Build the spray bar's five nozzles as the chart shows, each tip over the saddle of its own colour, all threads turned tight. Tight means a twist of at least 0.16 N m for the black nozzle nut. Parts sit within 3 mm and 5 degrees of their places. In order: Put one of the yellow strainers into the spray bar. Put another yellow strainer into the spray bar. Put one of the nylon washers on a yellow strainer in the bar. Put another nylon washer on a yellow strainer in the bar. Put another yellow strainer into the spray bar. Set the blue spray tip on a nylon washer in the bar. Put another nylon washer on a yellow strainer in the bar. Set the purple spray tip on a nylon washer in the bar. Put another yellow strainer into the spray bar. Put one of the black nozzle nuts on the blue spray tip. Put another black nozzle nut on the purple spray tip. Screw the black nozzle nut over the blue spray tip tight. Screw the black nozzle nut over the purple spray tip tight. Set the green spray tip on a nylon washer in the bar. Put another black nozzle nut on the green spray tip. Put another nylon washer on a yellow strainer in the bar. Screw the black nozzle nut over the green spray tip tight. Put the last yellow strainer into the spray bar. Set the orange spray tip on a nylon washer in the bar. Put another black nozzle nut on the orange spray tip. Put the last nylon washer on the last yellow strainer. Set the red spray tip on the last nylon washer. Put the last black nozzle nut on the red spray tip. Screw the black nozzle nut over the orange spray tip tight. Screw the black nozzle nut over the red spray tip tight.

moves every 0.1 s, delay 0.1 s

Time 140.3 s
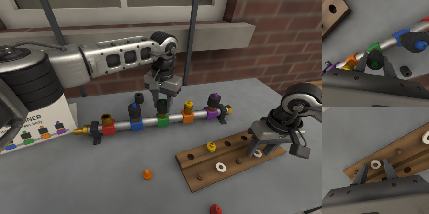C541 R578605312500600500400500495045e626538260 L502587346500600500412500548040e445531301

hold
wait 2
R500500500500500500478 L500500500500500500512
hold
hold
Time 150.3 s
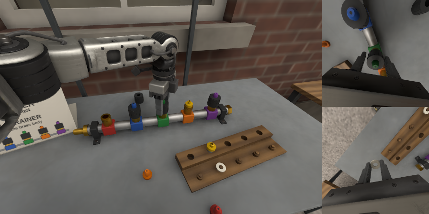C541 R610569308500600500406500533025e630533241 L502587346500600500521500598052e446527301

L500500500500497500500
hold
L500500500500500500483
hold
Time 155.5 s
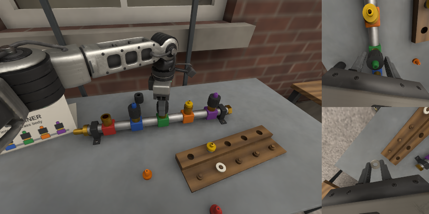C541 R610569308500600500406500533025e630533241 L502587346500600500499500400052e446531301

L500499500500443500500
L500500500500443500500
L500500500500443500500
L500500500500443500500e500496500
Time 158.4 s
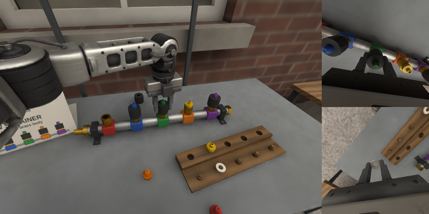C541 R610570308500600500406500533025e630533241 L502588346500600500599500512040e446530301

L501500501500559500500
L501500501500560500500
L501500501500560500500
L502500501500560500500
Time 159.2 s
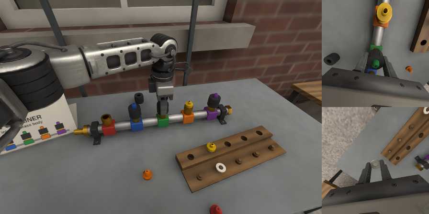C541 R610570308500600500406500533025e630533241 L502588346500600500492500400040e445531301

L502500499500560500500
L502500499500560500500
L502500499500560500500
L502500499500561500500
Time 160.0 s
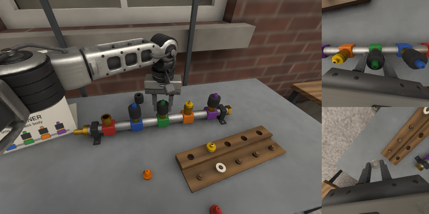C541 R610570308500600500406500533025e630533241 L502588347500600500401500515041e446532301

hold
L501500500500502500500
hold
L501500500500502500513
hold
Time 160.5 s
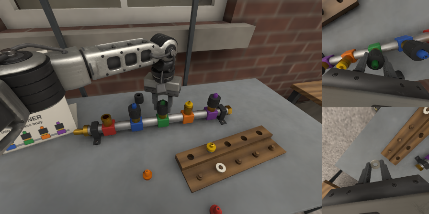C541 R610570308500600500406500533025e630533241 L502588346500600500404500529040e445532301

hold
hold
L499499500
L500493500
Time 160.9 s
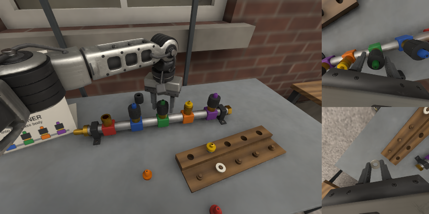C541 R610570308500600500406500533025e630533241 L502588346500600500405500530053e446532301

L500485500
L500473499
L500464498500499500500
L507470484498493500500
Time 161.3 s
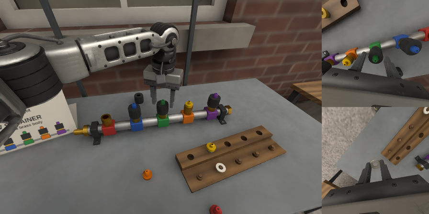C541 R610570308500600500406500533025e630533241 L502577346500600500405500530053e446527301

L516483465496486501500
L524497455494479501500
L529507455493474501500
L535514460493471500500
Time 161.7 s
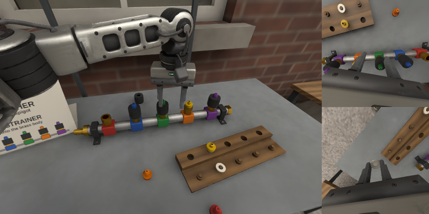C541 R610570308500600500406500533025e630533241 L510574332500600494400500507053e446524301

L540516465493470499500
L544518471493472498500
L546519477493474498500
L540518484495481498500
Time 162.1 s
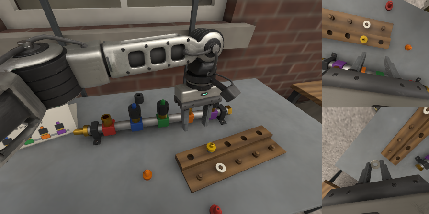C541 R610570308500600500406500533025e630533241 L528581317506599485406500465053e455529301

L531515490498490499500
L519511495499496499500
L511507498500499499500
L505504500
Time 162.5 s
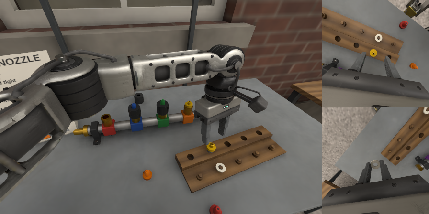C541 R610570308500600500406500533025e630533241 L539587313509598482412500452053e466533298

L502502500
hold
L500501500
hold
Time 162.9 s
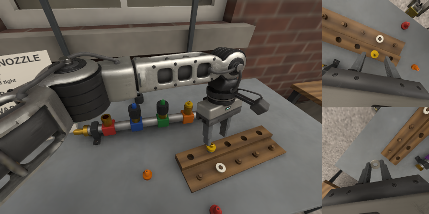C541 R610570308500600500406500533025e630533241 L540587313510598482412500452053e467534298

hold
L500506501500500500492
L499513501
L499516501
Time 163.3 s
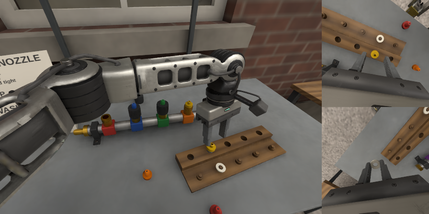C541 R610570308500600500406500533025e630533241 L540590314510598482412500452045e467535298

L500516501
L500516500
L500515500
L500511500
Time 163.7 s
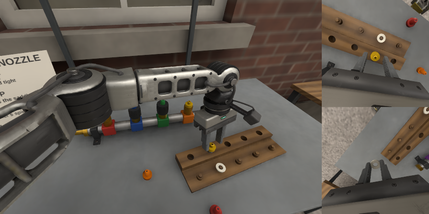C541 R610570308500600500406500533025e630533241 L540597314510598482412500452045e467539298

L500507500
hold
hold
hold
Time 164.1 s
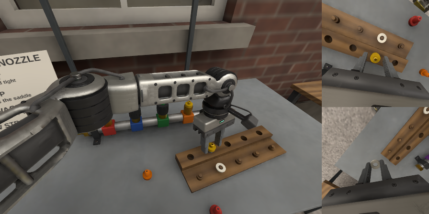C541 R610570308500600500406500533025e630533241 L540599314510598482412500452045e467540298

L500500500500500500478
hold
hold
hold
R496499502 L500495500
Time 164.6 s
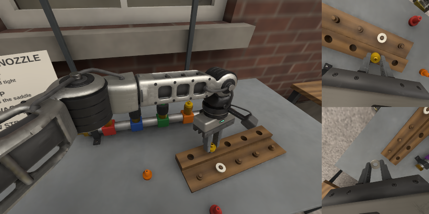C541 R610570308500600500406500533025e630533241 L540599314510598482412500452027e467540298

R490497505 L500488500500500500496
R480496510500498500500 L494481500
R470496516500496500500 L482477500500501500500
R463497520500495500500 L468477500500503500500
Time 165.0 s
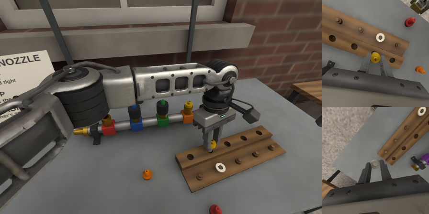C541 R603569311500600500405500531025e630533245 L538593314510598483412500452027e466537298

R458499522500494500500 L457480501500505500500e457486507
R457500523500493500500e488498541 L450483503499506501500e454488504
R457500523500493500500 L448485505499507501500e455490502
R457500523500492500500 L448485506499509500500
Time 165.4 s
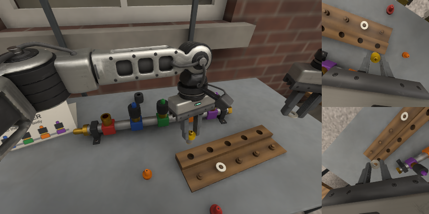C541 R583568322500600500402500521025e624532265 L516583315508598482408500460027e444531301

R457502522500492500500 L449486508500509500500
R457501523500492500500 L449486511500509501500
R457501523500492501500 L450487512499509501500
R457502523500492501500 L450487514499509500500
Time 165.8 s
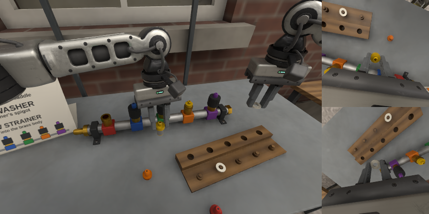C541 R567568330500600500401500511025e617532278 L497578318506598481404500472027e430529300

R458503523501492500500 L451487517500509500500
R458503522501492500500e468496530 L451487519500509500500
R457503522500492500500 L452488521500508501500
R457503523500494500500 L453489523500507501500
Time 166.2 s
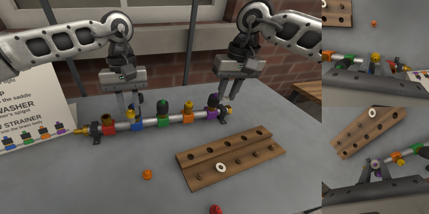C541 R548569340500600500400500499025e604531293 L476573326504598480401500485027e417527295

R457504523501495500500 L454490525500506501500
R462504520501496500500 L460492523500504500500e490488493
R470505516 L469494519e494485494
R480504511 L480497513e497494497
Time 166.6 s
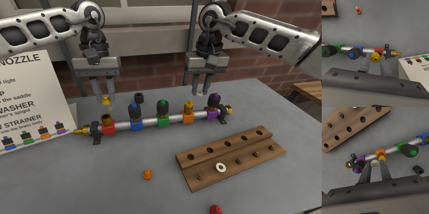C541 R530571350501600500400501491025e584530305 L456568337502598480400500492027e410522292

R489504506 L490500508e500500500
R495503503 L495501504
hold
L500501500
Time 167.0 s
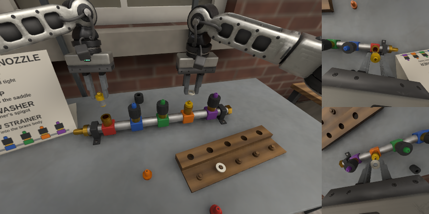C541 R526573351500600500400500492025e581531306 L453568339502598480400500492027e410522292

hold
hold
hold
R501507500 L501508496
R501514500 L501515492
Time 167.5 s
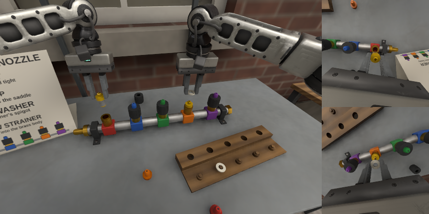C541 R526573351500600500400500492025e581531306 L453569339502598480400500492027e409523291

R501517500 L500519493
R500516501 L500518496
R500513500 L500514498
R500509500 L500510500
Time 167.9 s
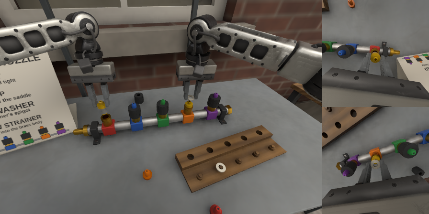C541 R527579352500600500400500492025e582534306 L453576336502598480400500492027e407526291

R500506500 L500508500
R500506500 L500509500
R500506500 L500512500
R500506500 L500514500
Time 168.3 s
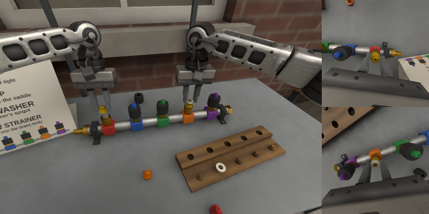C541 R527583351500600500400500492025e582536306 L453581336502598480400500492027e407529291

L500512500
R500501500 L500509500
L500506500
L500504500
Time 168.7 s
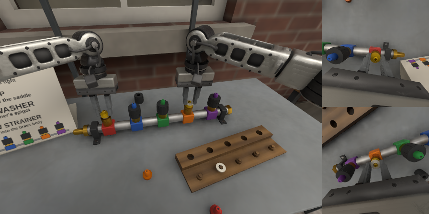C541 R527584351500600500400500492025e582536306 L453585336502598480400500492027e407530291

hold
hold
hold
R500500500500500500520 L500499500500500500515
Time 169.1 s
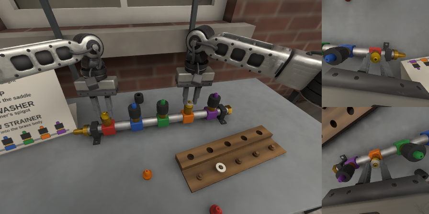C541 R527584351500600500400500492025e582536306 L453586336502598480400500492027e407531291

hold
hold
hold
R500496500 L500496500
R500488500 L500488500
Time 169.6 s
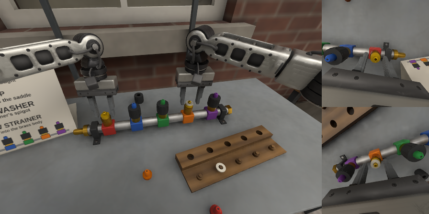C541 R527584351500600500400500492045e582536306 L453586336502598480400500492042e407531291

R495483492 L498482497501500500500
R486486479 L493481492
R479493469 L488483487502500500500
R475500464 L485486483503500500500
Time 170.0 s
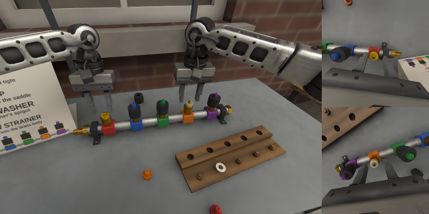C541 R523578346500600500400500492045e582534306 L451579334502598481400500492042e403527288

R475506462 L484490480504500501500
R475509462 L483491480504500501500
R475510462 L483492480504500500500
R475511462 L483492481505500500500
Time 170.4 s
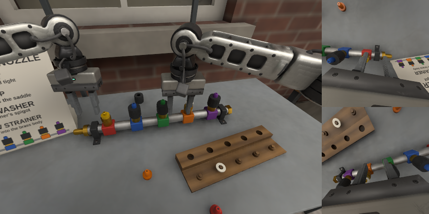C541 R512581329500600501400500492045e579536307 L444574325501599487400500492042e393526279

R475513462 L482493481505500501500
R475513463 L482493480504500501500
R476514464 L483494479504500500500e481497474
R476515464 L483494480504500500500
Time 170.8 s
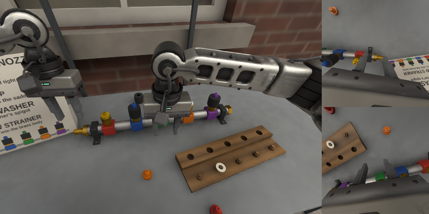C541 R502585315500600501400500492045e574538308 L437571318500600494400500492042e386525271

R478515467 L482495480503500500500
R482513472 L482496479502500500500
R487511480 L485498482502500500500
R492508488 L490500488
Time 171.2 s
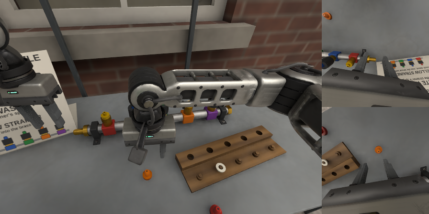C541 R493592300500600500400500492045e563543309 L429569308500600500400500492042e377526257

R496505495 L495502494
R499503499 L498502498
hold
R500500500 L500501500
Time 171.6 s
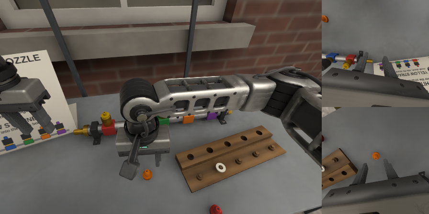C541 R491594297500600500400500492045e562544309 L427570305500600501400500492042e376527255

hold
hold
hold
R499507499
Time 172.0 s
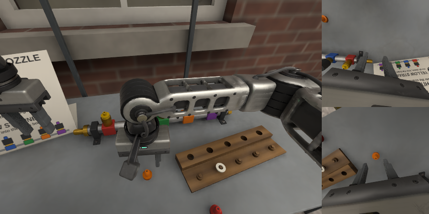C541 R491594297500600500400500492045e562544309 L427570305500600500400500492042e376527255

R498513497
R499516497
R499516498
R500517499
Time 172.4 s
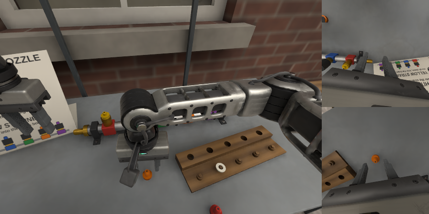C541 R491600297500600500400500492045e561546309 L427570305500600500400500492042e376527255

R500516500
R500512500
R500506500
R500503500
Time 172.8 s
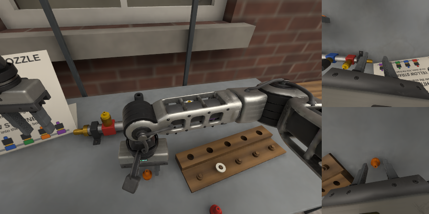C541 R490606296500600500400500492045e561549308 L427570306500600500400500492042e376527255

hold
hold
hold
R500499500500501500465 L500500500500500500518
hold
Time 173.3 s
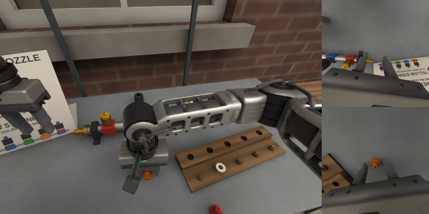C541 R490606296500600500400500492044e561550308 L427570306500600500400500492043e376527255

R500500500
hold
R501496501 L501500504
R502490503500500500495 L503499511499499500500
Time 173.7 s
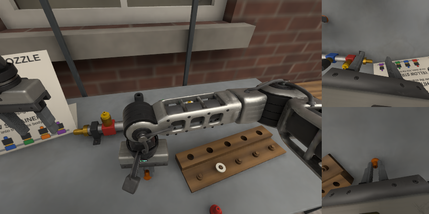C541 R490606297500600500400500492015e561550308 L427570306500600500400500492060e376527255

R507483511500500500504 L506501521498492500500
R514478521 L509504531496481500500
R519477528 L513507539494469498500
R520477531 L517509544493459497500e525496536
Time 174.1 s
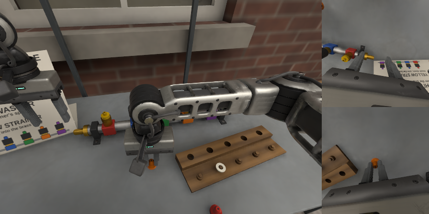C541 R495598303500600500400500492015e565546309 L430571316501600496404500473060e381526263

R520478532 L520511545493453495500
R521478532 L522510545493451493500
R521478532500500500500 L524511544494450492500
R521479531 L525511543496449491500
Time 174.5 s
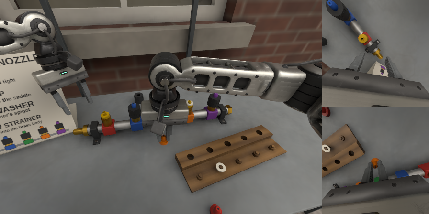C541 R505587318500600500400500492015e576538307 L440575338517598490451499413060e394527281

R521479532 L526511542498448490500
R521480532 L525511542500448490500
R521480532 L526511543502449490500e510504507
R521480532 L528511544504449490500
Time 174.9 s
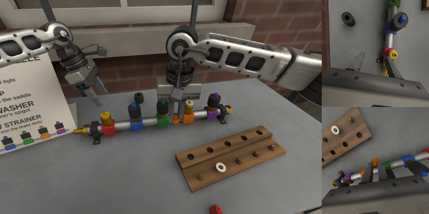C541 R513579330500600500400500492015e580535306 L449580354532595505516499401060e400530286

R522481532 L529511544506449490500
R522482533 L530513544507450492500
R520484530 L531513543508455493500
R516487525 L532513541508461495500
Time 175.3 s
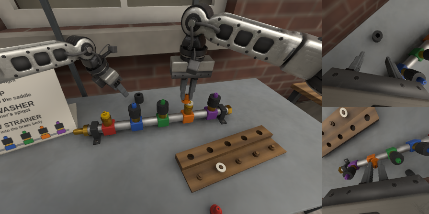C541 R523570346500600499400500492015e581530306 L463586375526588539583500444060e410531293

R511492518 L529513535506472497500
R507497511 L525511527504487499500
R504500505 L518509517
L511506510
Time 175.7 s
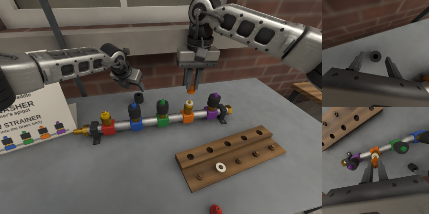C541 R526568351500600500400500492015e580528306 L473591386517586549594500467060e424533298

L506503505
L503502502
L501502501
hold
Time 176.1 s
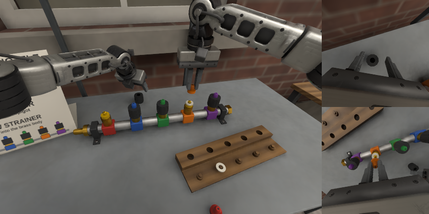C541 R527568351500600500400500492015e580528306 L476592388517585549594500466060e429535300

hold
hold
R500509501 L497505499
R500518501 L495511499
R500521501 L496515499
